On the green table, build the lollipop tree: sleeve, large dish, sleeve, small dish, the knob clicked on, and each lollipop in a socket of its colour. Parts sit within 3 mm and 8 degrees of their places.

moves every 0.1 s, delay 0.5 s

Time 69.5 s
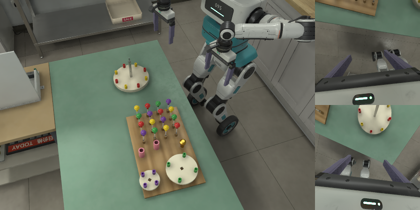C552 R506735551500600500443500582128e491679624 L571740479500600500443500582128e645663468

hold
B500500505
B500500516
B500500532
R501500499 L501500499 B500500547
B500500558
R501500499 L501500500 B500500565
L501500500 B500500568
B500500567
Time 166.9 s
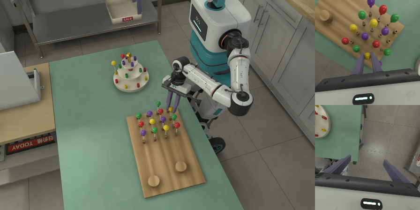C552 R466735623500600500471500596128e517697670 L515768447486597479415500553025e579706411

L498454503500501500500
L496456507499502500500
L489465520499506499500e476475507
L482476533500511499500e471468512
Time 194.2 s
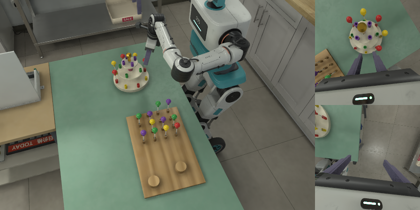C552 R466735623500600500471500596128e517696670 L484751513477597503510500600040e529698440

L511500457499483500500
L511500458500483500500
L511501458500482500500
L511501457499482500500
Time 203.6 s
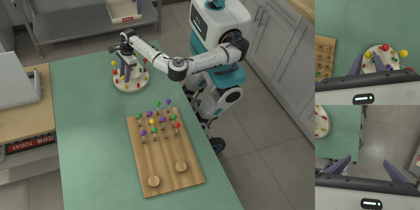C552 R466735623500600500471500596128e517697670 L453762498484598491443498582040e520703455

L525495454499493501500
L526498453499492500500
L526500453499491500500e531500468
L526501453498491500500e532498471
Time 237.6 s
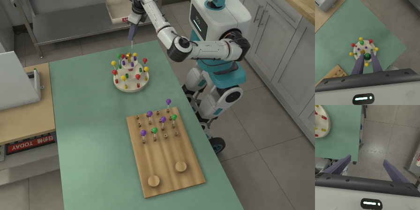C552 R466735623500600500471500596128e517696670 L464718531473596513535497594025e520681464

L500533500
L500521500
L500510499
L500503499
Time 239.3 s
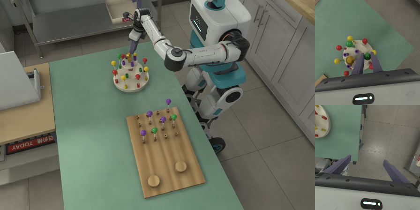C552 R466735623500600500471500596128e517696670 L463750537474596514537496593025e517697462

hold
L500500500500500500515
hold
hold
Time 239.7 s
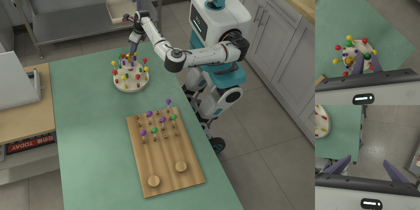C552 R466735623500600500471500596128e517696670 L463751537474596514537496593025e517698462

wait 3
L500496500
L500489500
L500481500
L500475499
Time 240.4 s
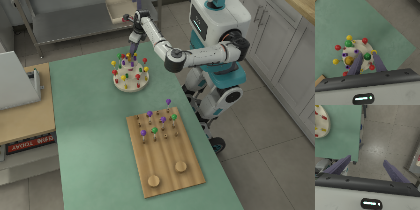C552 R466735623500600500471500596128e517696670 L463751537474596514537496593040e517698462

L503472494500499500500
L509472484500498500500
L516478471500496500500e513488473
L522490459500493500500e518493463
L525500453499490499500
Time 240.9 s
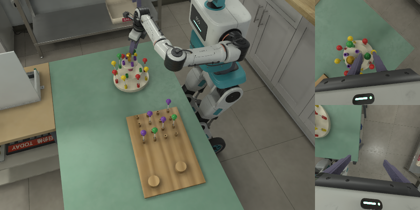C552 R466735623500600500471500596128e517696670 L463745537474596514537496593040e517694463

L526506451499488499500
L526509451499486499500
L526510451499484499500
L526510451499482499500
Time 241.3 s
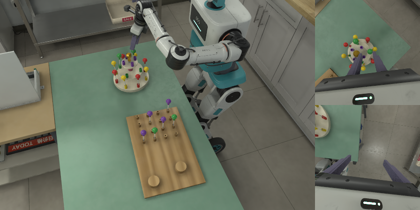C552 R466735623500600500471500596128e517696670 L468735527473595513532496595040e522690452

L526510452499481498500e533504469
L526510452499482498500e535502472
L526510453499482498500
L526510453499481498500
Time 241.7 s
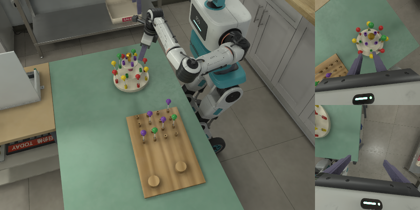C552 R466735623500600500471500596128e517696670 L481738503471596506510497599040e534693435

L526510452499482499500
L526509451499483499500
L527509452499484498500
L527510452499485498500
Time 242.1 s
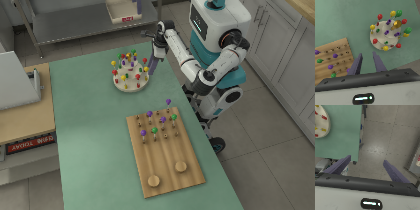C552 R466735623500600500471500596128e517696670 L491741484472596498485498599040e550695422

L527511452499487499500
L525514455499490499500
L523519459499493499500
L518521469500496499500
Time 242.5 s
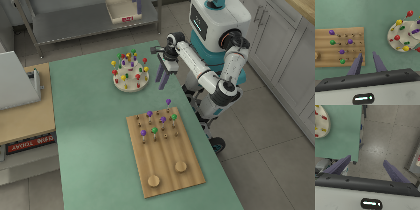C552 R466735623500600500471500596128e517696670 L504746460475596489457499590040e569699413

L510519482500498500500
L504513492
L501506498
hold
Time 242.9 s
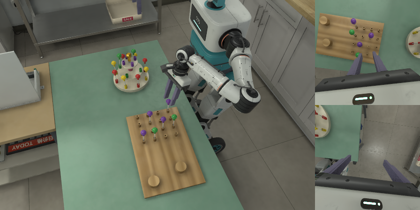C552 R466735623500600500471500596128e517696670 L514751443478597485444500583040e591702410

hold
hold
L499506500
L499512500500501500500
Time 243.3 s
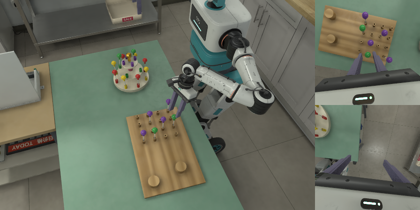C552 R466735623500600500471500596128e517696670 L518759435479597485441500581040e598703410

L499516501
L499517500
L500517500
L500514500
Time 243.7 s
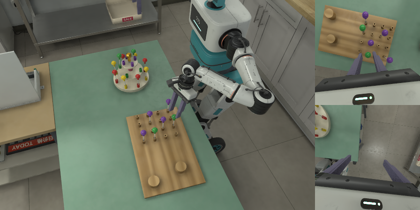C552 R466735623500600500471500596128e517696670 L518760435479597485441500581040e598703410

L500508501
hold
hold
L500500500500500500479
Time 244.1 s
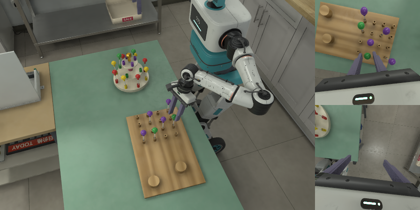C552 R466735623500600500471500596128e517696670 L518767435479597485442500581040e598705410

hold
hold
hold
hold
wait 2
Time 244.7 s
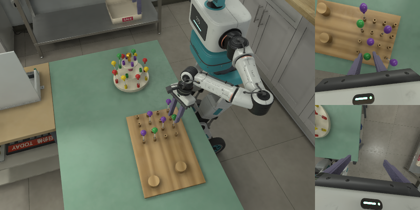C552 R466735623500600500471500596128e517696670 L518769436479597485442500581040e598705410

hold
L500493500
L500485500
L501480500
L499477501
Re501500500 L492474509500501499500e483493499
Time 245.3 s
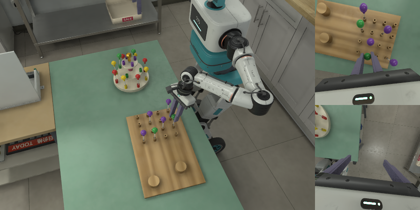C552 R466735623500600500471500596128e517696670 L518769436479597485442500581026e598705410

L483473518500504499500
L473477527500507499500
L468483534501511499500
L466488537501515500500
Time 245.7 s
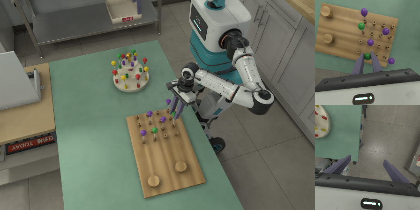C552 R466735623500600500471500596128e517696670 L518761436479597485442500581026e598704410

L467491537502517500500
L470492534502517499500
L472493531502517499500
L473494530502518499500
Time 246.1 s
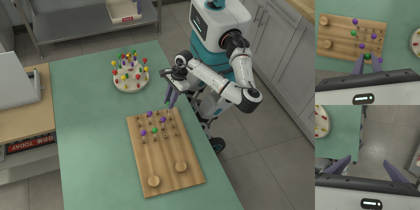C552 R466735623500600500471500596128e517696670 L507751447479597488451500587026e580700411

L474494529501518499500
L475494528501517499500e470495516
L475494528501517499500e472494517
L475494529501517499500e472494519
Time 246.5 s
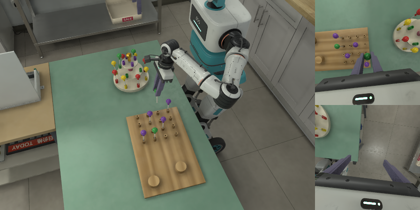C552 R466735623500600500471500596128e517696670 L494747462479598496475499597026e561699415

L474493530501517499500
L473492531501517499500
L471493532501517499500
L468494535500517499500
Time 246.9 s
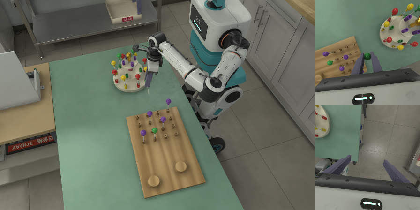C552 R466735623500600500471500596128e517696670 L481744477482598504505497600026e548697423

L467495537500515499500
L468499536500511500500
L471505531500508501500
L480511520500504501500
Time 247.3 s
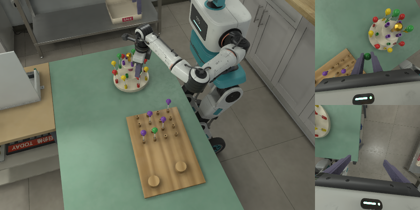C552 R466735623500600500471500596128e517696670 L470741489486599509528496596026e534695435

L489513510
L496509503
L499503501
L500500500500500500500e501497499
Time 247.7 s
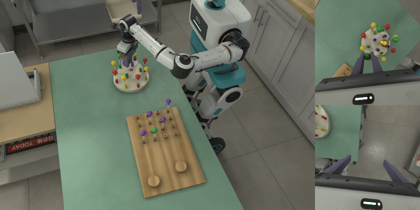C552 R466735623500600500471500596128e517696670 L457741505489599511546495589026e521694453

hold
hold
L500502500501500499500
L500504500502501499500
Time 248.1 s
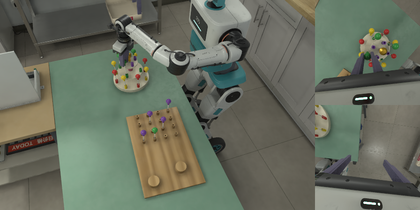C552 R466735623500600500471500596128e517696670 L454745507489599511546495589026e520696456

L500507500
L500509500
L500510500
L501510500
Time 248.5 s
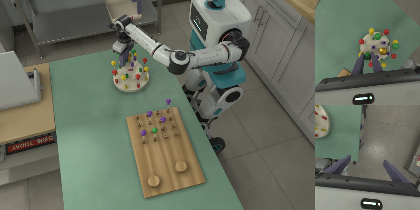C552 R466735623500600500471500596128e517696670 L454745507490599512547494588026e520695456

L501508500
L500505499
L500503499
L500501500
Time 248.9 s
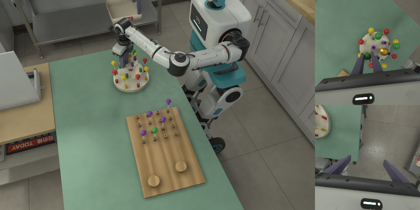C552 R466735623500600500471500596128e517696670 L454749508490599513547493588026e520697455

hold
hold
L500500500500500500514
hold
